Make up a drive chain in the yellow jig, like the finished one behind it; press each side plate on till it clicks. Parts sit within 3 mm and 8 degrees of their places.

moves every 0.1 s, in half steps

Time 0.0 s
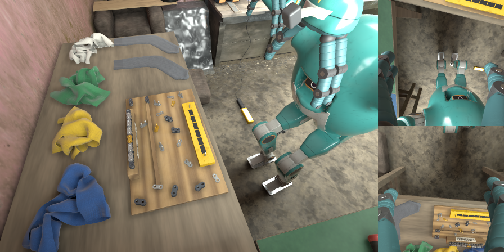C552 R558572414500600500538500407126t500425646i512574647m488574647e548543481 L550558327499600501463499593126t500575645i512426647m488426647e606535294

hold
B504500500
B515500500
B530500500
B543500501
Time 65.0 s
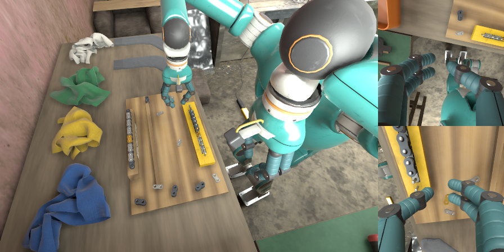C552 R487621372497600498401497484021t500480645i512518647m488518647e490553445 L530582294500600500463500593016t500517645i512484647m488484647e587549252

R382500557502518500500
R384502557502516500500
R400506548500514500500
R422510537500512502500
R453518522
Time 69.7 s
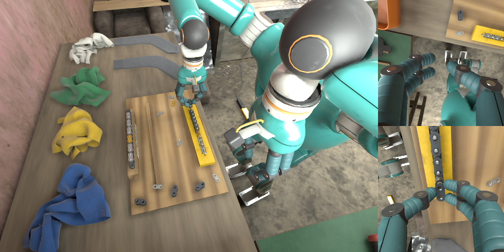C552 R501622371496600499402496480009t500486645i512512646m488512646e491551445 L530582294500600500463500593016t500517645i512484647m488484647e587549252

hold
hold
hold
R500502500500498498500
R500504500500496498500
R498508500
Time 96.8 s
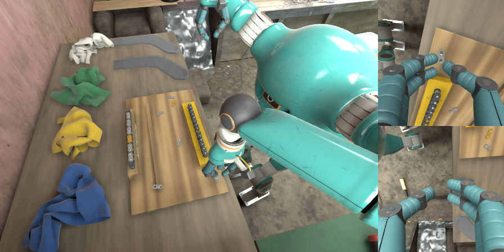C552 R518582411500600500402500478018t500482645i512517646m488517647e508553479 L520624307496600498412495454006t500511644i512488646m488488646e574553255

Lt500503501i500500501m500500501
L498502500
L498516500
L500528500500502500500
L502530500
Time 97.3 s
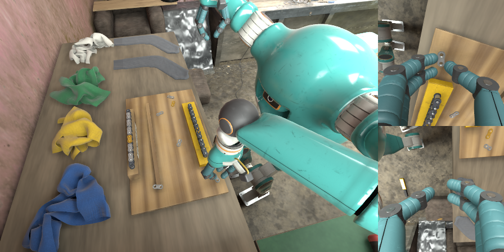C552 R518582411500600500402500478018t500482645i512517646m488517647e508553479 L520628307496600498411495454009t500513645i512487646m488488647e573554255

L502524500
L500516500
L500508500
L500504500
hold
Lt500496500i500504500m500504500
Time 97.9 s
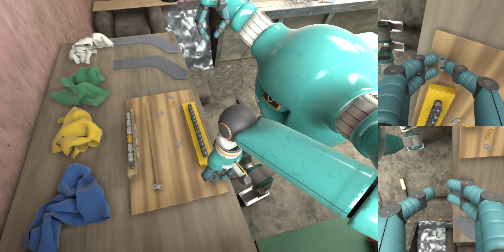C552 R518582411499600500402499478018t500482645i512517646m488517647e508553479 L520631307496600498411495455009t500513645i512488646m488488647e572555255

Li500505500m500505500
Lt500495500
Lt500495500i500505500m500506500
Lt500496500i500505500m500505500
Lt500498499i500502499m500503499
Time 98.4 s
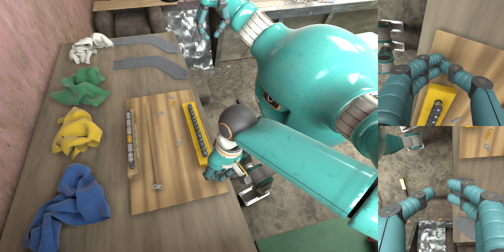C552 R518582411499600500402499478018t500482645i512517646m488517647e508553479 L520631307496600498411496455000t500507646i512494647m488493647e572555255

Lt500495498i500504498m500506498
Li500504498
hold
L498498502m500504498
L495486512500504500500
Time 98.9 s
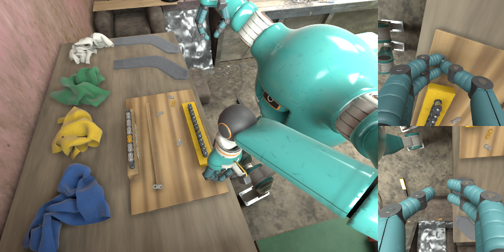C552 R518582411500600500402500478018t500482645i512517646m488517647e508553479 L519630307496600498411496455000t500508646i512494646m488494647e572555255

L487468529500510498500
L478452555500518498500e462472538
L469444577502524496500e446466554
L467462581502526496500
L471484571500522496500
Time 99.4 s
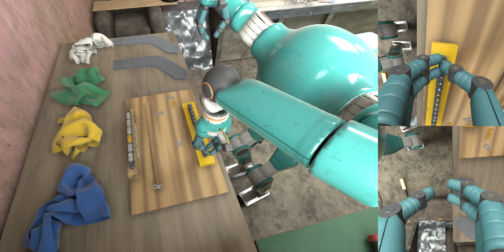C552 R518582411499600500402500478018t500482645i512517646m488517647e507553478 L513620322498600500404498470000t500508646i512494646m488494646e561549265

L482504547500514498500
L491512524502508500500
L496512506
hold
L500500500
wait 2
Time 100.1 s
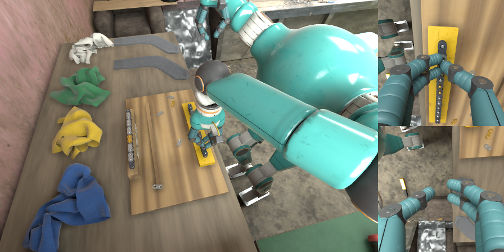C552 R518582411499600500402500478018t500482645i512517646m488517647e507553478 L511621329499600500403499477000t500508646i512494646m488494646e555550270

hold
L500502498
hold
L500504500
L500506500
L500506500
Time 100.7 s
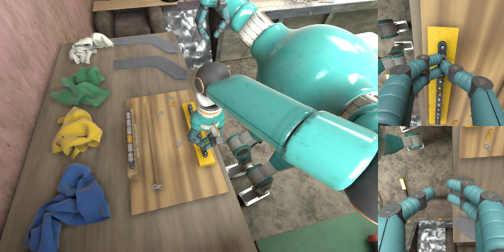C552 R518582411500600500402500478018t500482645i512517646m488517647e507554478 L511622329499600500403499477000t500508646i512494646m488494646e555550270

L500506500
hold
L500502500
hold
hold
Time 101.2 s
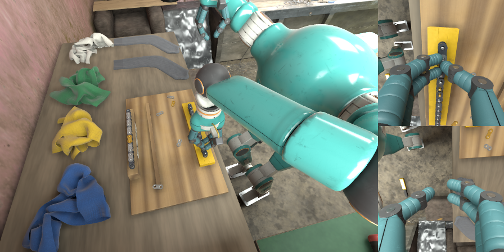C552 R518582411500600500402500478018t500482645i512517646m488517647e507554478 L511623329499600500403499477000t500508646i512494646m488494646e555551270

L500508500
L500514500
L500518500500500498500
L500522500
L500524500
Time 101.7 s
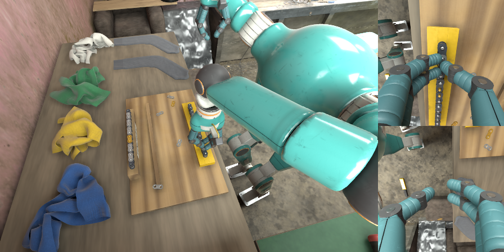C552 R518582411499600500402499478018t500482645i512517646m488517647e507553478 L511623329499600500403499477000t500507645i512494646m488494646e554551270

L502526500
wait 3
L500526498
hold
L500530498
L502532498
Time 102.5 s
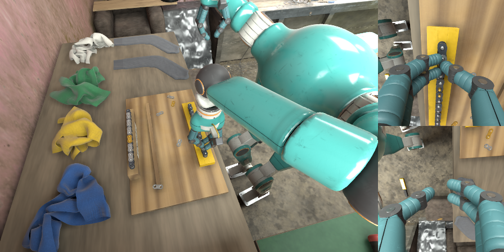C552 R518582411499600500402499478018t500482645i512517646m488517647e507554478 L511623329498600500403498478000t500507645i512494646m488494646e554551270

L500534500
L500532500
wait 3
L500520500t500495498
L500510500t500499499i500501500m500501500
L500502500t500503500i500496500m500496500
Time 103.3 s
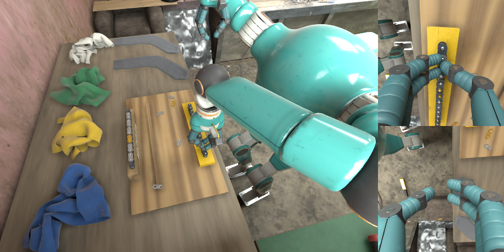C552 R518582411500600500402500478018t500482645i512517646m488517647e507554478 L511623329499600500403499477000t500508645i512493646m488493646e554551270

L500496498500502500500t500506501i500494501m500494501e502492504
L494486492500512500500t500507501i500493501m500493501
L485478487500524500500i500496501m500496501
L471484475500544500500t500502500i500498500
L458494464500564502500
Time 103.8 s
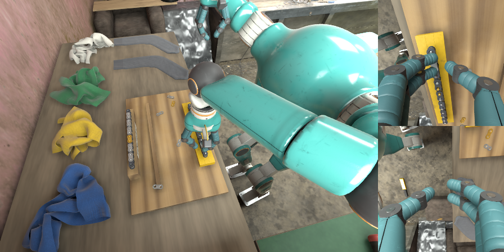C552 R518582411499600500402499478018t500482645i512517646m488517647e507553478 L506620325499600500400499503010t500514646i512487647m488487647e555551269

L452498454500578502500
L450500452500584502500e497524488
L448500452500586502500e494520494
L446500452500586502500
L446502452502586502500
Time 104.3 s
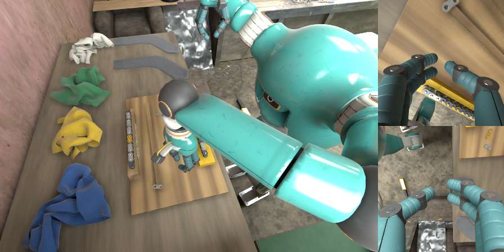C552 R518582411499600500402499478018t500482645i512517646m488517647e507553478 L492620312498600502431497572010t500514645i512487647m488487647e553558266

L446502452502586502500
L448500452502586502500
L450500454500584500500
L458502462500570500500
L467502471502554502500
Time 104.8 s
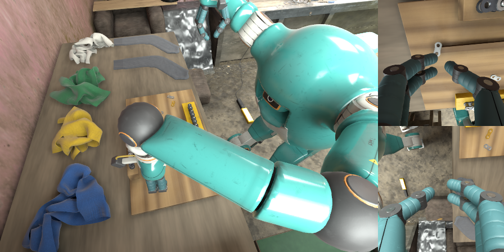C552 R518582411499600500402499478018t500482645i512517646m488517647e507553478 L479620300500600504496496600010t500514645i512487647m488487647e548566268

L481508483500532502500e492504506
L494514492500514500500
L498510498
hold
hold
hold
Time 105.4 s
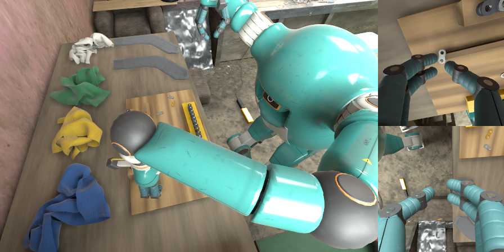C552 R518582411499600500402500478018t500482645i512517646m488517647e507553478 L477622298500600505506495600010t500514645i512487647m488487647e547567268

L500514502500498502500
L500530502
L500532500
L500524500
L500516500
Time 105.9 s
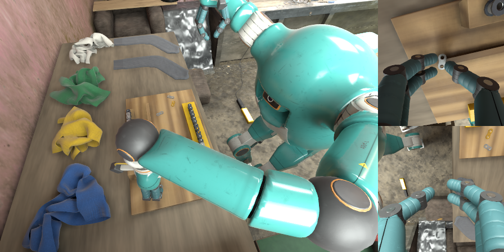C552 R518582411500600500402500478018t500482645i512517646m488517647e507554478 L477627299500600505505495600010t500514645i512487647m488487647e547570267

L500510500
hold
hold
Lt500496500i500504500m500505500
Lt500495500i500505500
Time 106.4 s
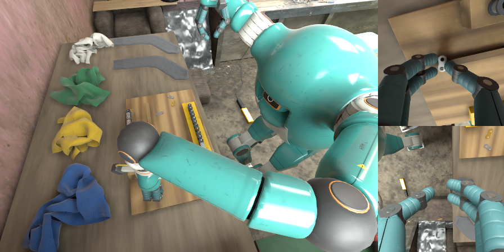C552 R518582411500600500402500478018t500482645i512517646m488517647e507553478 L477629299499600505505495600007t500512645i512488647m488489647e547570267

Lt500495500i500505500m500506500
Lt500495500i500505500m500506500
Lt500497500i500503500m500502500
Lt500496499i500503499m500504499
Lt500495497i500504498m500505497
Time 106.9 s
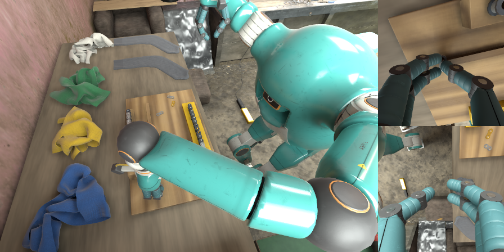C552 R518582411499600500402500478018t500482645i512517646m488517647e507553478 L477629299499600505505495600000t500508646i512493647m488494647e547570267

hold
hold
hold
hold
L508482510498510500500
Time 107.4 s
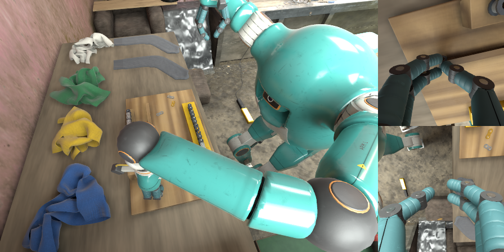C552 R518582411500600500402500478018t500482645i512517646m488517647e507554478 L478629299500600504506496600000t500508645i512494646m488494646e547570267

L521464523498524500500
L538454546498546500500
L553458566498564500500
L561474579498576500500e508478502
L568490585498584500500e500486506
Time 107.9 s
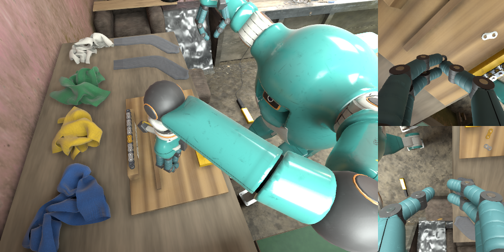C552 R518582411500600500402500478018t500482645i512517646m488517647e507554478 L490619315500600502557498582000t500508645i512494646m488494646e549565267

L570498587500586500500e494490510
L570500585500584500500
L561502575500574500500
L549502562500560500500
L532508541500540500500
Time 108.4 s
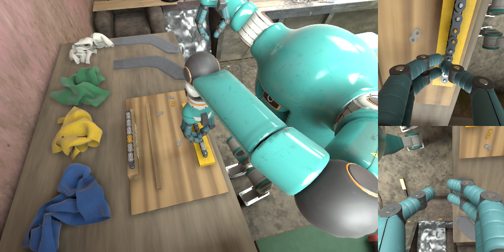C552 R518582411500600500402500478018t500482645i512517646m488517647e507553478 L507620335500600500596500528000t500508645i512494646m488494646e546563271

L517514519500520500500
L506510506
hold
hold
L500502502
L500504502
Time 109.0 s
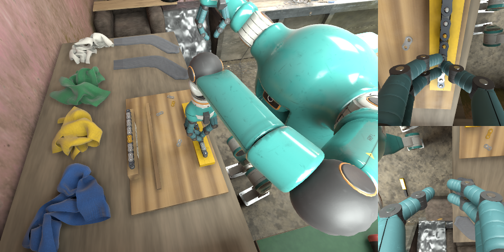C552 R518582411500600500402500478018t500482645i512517646m488517647e507553478 L508622336500600500597500523000t500508645i512494646m488494646e545564271

L500504500502500500500
L500506500
L500506500
L500506500
hold
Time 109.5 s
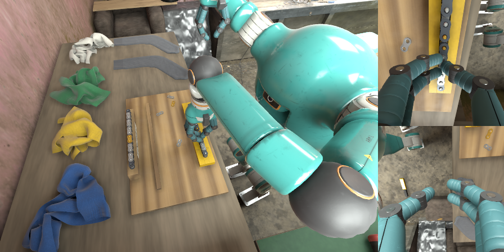C552 R518582411500600500402500478018t500482645i512517646m488517647e508553479 L508623337500600501597499523000t500508645i512494646m488494646e545565271

hold
hold
L500510498
L500518498
L500524498
L500528498
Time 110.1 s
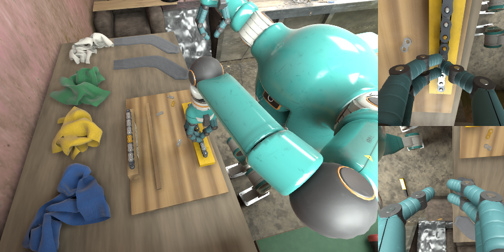C552 R518582411499600500402499478018t500482645i512517646m488517647e508553479 L508623337499600501597500523000t500508644i512494646m488494646e545566271

L500532498
L500532498
L500532498
hold
hold
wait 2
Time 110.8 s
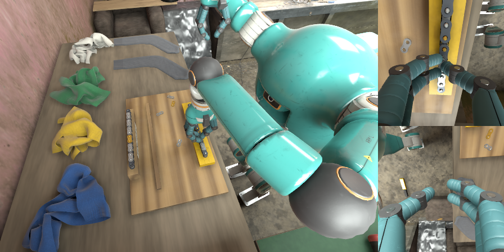C552 R518582411499600500402499478018t500482645i512517646m488517647e508553479 L508624337499600501597500523000t500508644i512494646m488494646e545566271

hold
hold
hold
hold
L500520498m500504499
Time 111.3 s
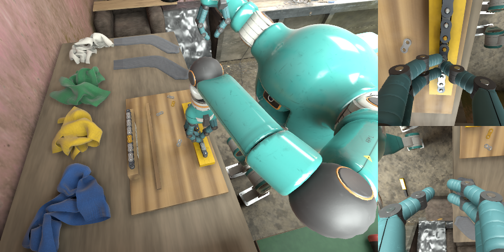C552 R518582411499600500402499478018t500482645i512517646m488517647e508553479 L508624337499600501597500523000t500508644i512494646m488494646e545566271

L500510498t500497500i500502500m500503500
L500502498498500498500t500501500i500498500m500498500
L500496498t500505501i500494501m500494501
L500486500t500506501i500493501m500493501e504488500
L496476506500502500500e500482508
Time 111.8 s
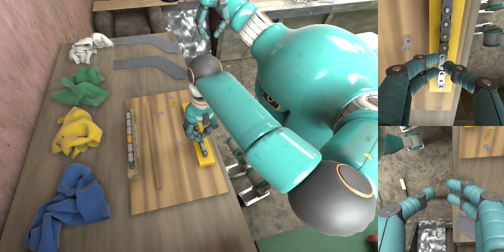C552 R518582411499600500402499478018t500482645i512517646m488517647e507553478 L508622337500600501597500523007t500513645i512489647m488489647e545565271

L485482527500506500500m500497500e485488525
L472494551500512498500e466500546
L457500580500518498500e449502576
L444500600500524498500e442504601
L441500611500526498500e445506616
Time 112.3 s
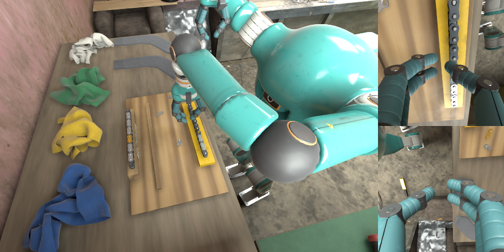C552 R518582411499600500402500478018t500482645i512517646m488517647e507553478 L497620356503600500600497507010t500514646i512487647m488487647e535564288

L441502613502526498500
L443506609502524498500
L448510596500522500500
L461518572500518500500
L476522543500512500500
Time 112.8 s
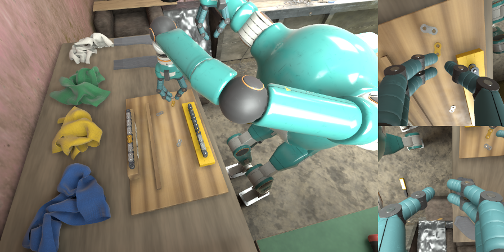C552 R518582411499600500402499478018t500482645i512517646m488517647e507553478 L485622379505600499599495488010t500514646i512487647m488487647e526569319

L489516519
L496506506
hold
hold
L500516500
L500530500
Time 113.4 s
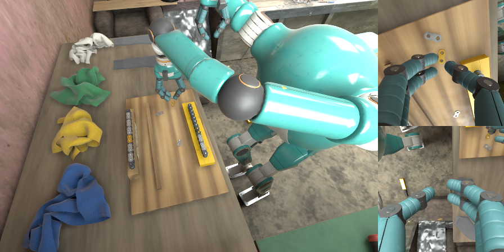C552 R518582411499600500402499478018t500482645i512517646m488517647e508553478 L483625382504600500599496486010t500514646i512487647m488487647e526571322

L502532500
L500524500
L500514500
L500508500
L500504500
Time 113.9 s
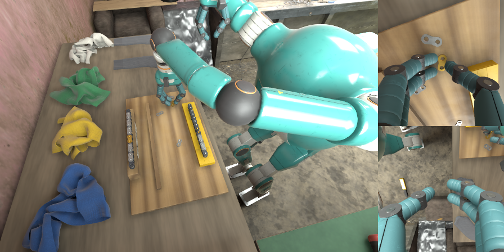C552 R518582411499600500402499478018t500482645i512517646m488517647e507553478 L483631382504600500599496486010t500514646i512487647m488487647e525574322

hold
Lt500496500i500505500m500504500
Lt500495500m500505500
Lt500495500i500505500
Lt500495500i500506500m500505500
Lt500495500i500506499m500505500
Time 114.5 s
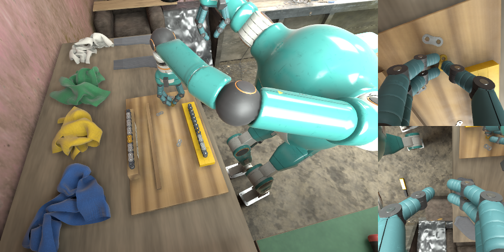C552 R518582411500600500402500478018t500482645i512517646m488517647e507553478 L483631382504600500599496487001t500509646i512490647m488492647e525573322

Lt500497498i500504498m500503499
Lt500494497i500506497m500505498
Li500505498
hold
L502498498
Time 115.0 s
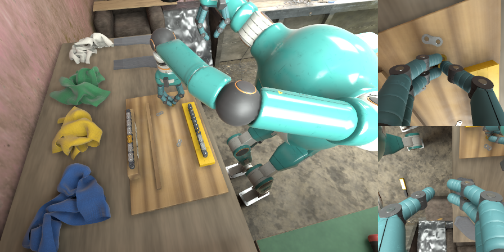C552 R518582411500600500402500478018t500482645i512517646m488517647e507553478 L483631382504600500599496486000t500507645i512493646m488494647e525574322

L509482486500496500500
L519462467500490502500
L535446436500482502500
L552446412500474502500e527454391
L564464395500468502500
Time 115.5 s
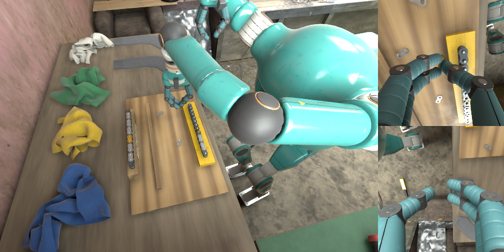C552 R518582411500600500402500478018t500482645i512517646m488517647e508553479 L493620367502600500600498502000t500507645i512494647m488494647e528566305

L567486389500466502500
L562500397500468502500
L550502416500474502500
L534508446500484500500e534494446
L519514473500492498500
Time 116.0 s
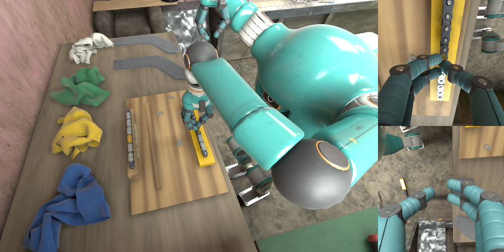C552 R518582411500600500402500478018t500482645i512517646m488517647e508554479 L506620345500600501597500524000t500507645i512494647m488494647e540563279

L508510490498496498500
hold
hold
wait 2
L498502500502498500500
L500506500
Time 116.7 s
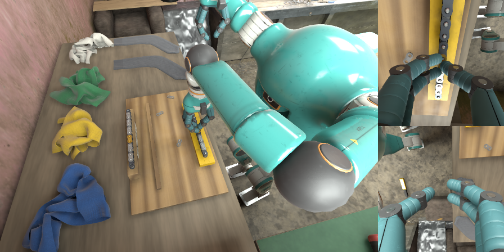C552 R518582411500600500402500478018t500482645i512517646m488517647e507554478 L506621344500600500597499526000t500507645i512494647m488494647e541563278

L500506500
L500506500
L500506500
hold
hold
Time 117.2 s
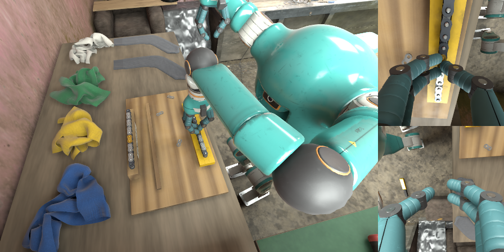C552 R518582411500600500402500478018t500482645i512517646m488517647e507554478 L506623344500600501596499527000t500507645i512494647m488494647e541564277

hold
L500508500
L500518500
L500522500
L500528498
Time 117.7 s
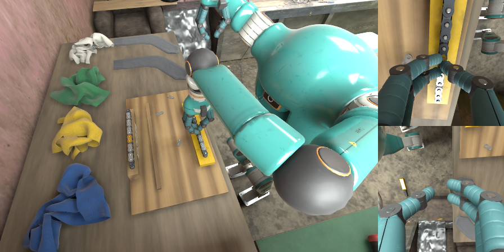C552 R518582411499600500402499478018t500482645i512517646m488517647e507554478 L506624344500600501596500527000t500507645i512494646m488494646e541565277

L500530498
L500534498
hold
hold
L500522498t500495499i500504499m500504499
L500510498t500499500i500500499m500500499
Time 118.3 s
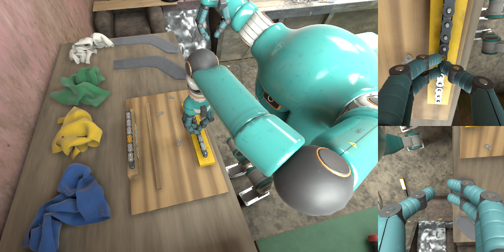C552 R518582411499600500402499478018t500482645i512517646m488517647e507554478 L506624344500600502596500527000t500507645i512493646m488493646e541565277

L500504500t500505500i500496500m500496500
L500496498498502500500t500506500i500494500m500494500
L496484496498506500500t500507501i500494501m500494501
L486476495500514500500
L465484485500534498500
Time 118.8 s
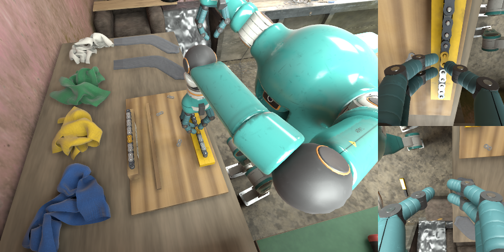C552 R518582411499600500402499478018t500482645i512517646m488517647e507554478 L505621344501600501598499521009t500514645i512488647m488488646e541564278

L447494476500554496500
L439502473500562496500t500499500e485516515
L443510474500558496500e485514517
L461518484500540498500
L482524493500520500500
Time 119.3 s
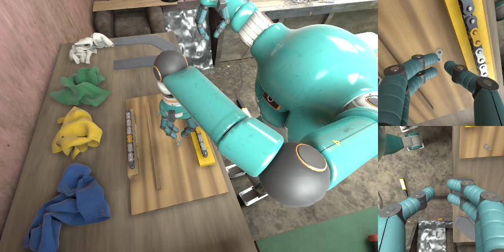C552 R518582411499600500402499478018t500482645i512517646m488517647e507554478 L491622337504600500597496474009t500513645i512487647m488487647e537568281

L494518498
Lt500501500
hold
hold
L502514500
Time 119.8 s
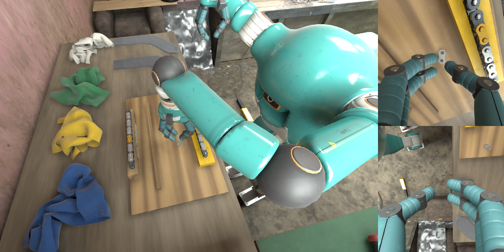C552 R518582411499600500402499478018t500482645i512517646m488517647e507554478 L491624337504600500596496471010t500514645i512487647m488487647e537570281

L502528500
L500532500
L500526500
L500516500
L500508500
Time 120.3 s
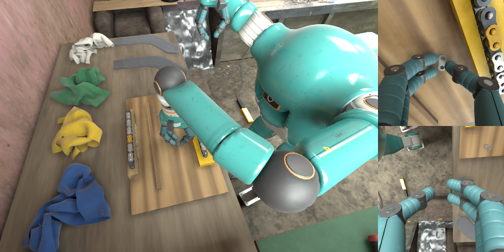C552 R518582411500600500402500478018t500482645i512517646m488517647e507554478 L491631337504600499596496472010t500514645i512487647m488487647e536573280

hold
hold
Lt500495500i500505500m500505500
hold
Lt500495500i500506500m500505500
Lt500495500i500506500m500506500
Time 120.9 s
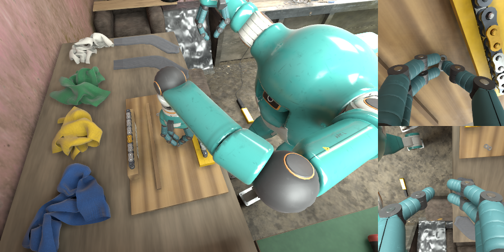C552 R518582411500600500402500478018t500482645i512517646m488517647e507554478 L491631337504600500596496472001t500509646i512491647m488492647e536573280

Lt500498499i500502499m500502499
Lt500495498i500505498m500504498
Lt500494498i500505498m500505498
hold
hold
L500482502500498500500
